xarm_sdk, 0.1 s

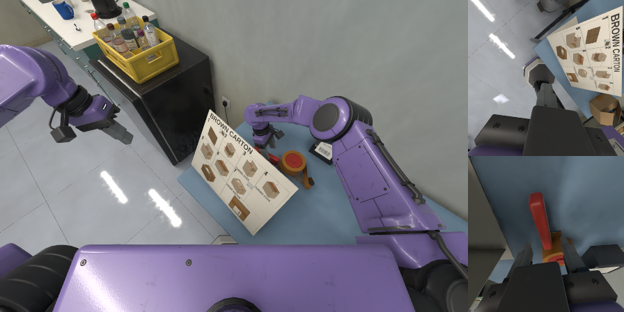R 535 -160 72, -23 -36 -90, 85 -53 0, 56. L 401 296 361, 0 -30 -95, 0 -95 30, 0. Base. Head 0 60. Camera 117 1 758, 50 0 -87, 0 -100 0
right.set_servo_cartesian([535.1, -160.5, 72.3, -179.8, 25.7, 57.9])
right.set_gripper_position(506)
left.set_servo_cartesian([401.2, 295.6, 360.9, 162.7, -0.1, -0.2])
left.set_gripper_position(0)
base.move(0.0, 0.0, 0.0)
head.move(0.0, 60.1)

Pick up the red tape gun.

right.set_servo_cartesian([524.2, -179.3, 26.2, -180.2, 26.0, 57.3])
left.set_servo_cartesian([401.3, 295.3, 360.9, 162.7, -0.1, -0.2])
base.move(0.2, 0.0, 0.0)
